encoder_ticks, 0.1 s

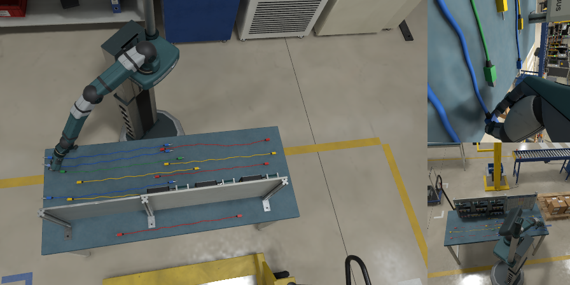R joints 102 96 47 -11 -66, -111 -711 906, -63 -31 -72, 58 -80 -16, 2, tips 16 35 124, 18 59 125, 7 45 62. Torso joints 936. Base. Camera 840 -721 2802, -14 36 -92, 80 59 11
3204,3142,2584,1919,1296,2,16,35,124,18,59,125,7,45,62,936,0,0,2048

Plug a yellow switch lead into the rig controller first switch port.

3204,3142,2584,1918,1296,6,16,32,124,17,63,125,7,45,62,936,0,0,2048
